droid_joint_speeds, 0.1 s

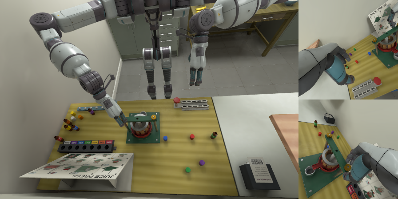R joints 108 53 -114 102 83 -40 18, 710 -203 233, -1 -1 -100, 82 58 -1, 41, tips 21 27 153, 33 89 155, 9 89 154. L joints 114 64 -103 133 62 -74 74, 549 206 350, 1 0 -100, -100 1 -1, 59, tips 21 -18 153, 34 -98 155, 9 -98 155. Torso joints 571. Base. Camera 1045 54 899, -55 -12 -82, -2 99 -13

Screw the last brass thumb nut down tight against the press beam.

[-0.37, 0.02, 0.56, -0.30, 0.96, -0.34, -1.92, 0.66, 0.000, 0.000, 0.000, 0.000, 0.000, 0.000, 0.000, 0.000, 0.000, 0.04, 0.02, 0.02, 0.03, 0.01, -0.02, 0.00, 0.50, 0.000, 0.000, 0.000, 0.000, 0.000, 0.000, 0.000, 0.000, 0.000, -0.008, 0.000, 0.000, 0.00]
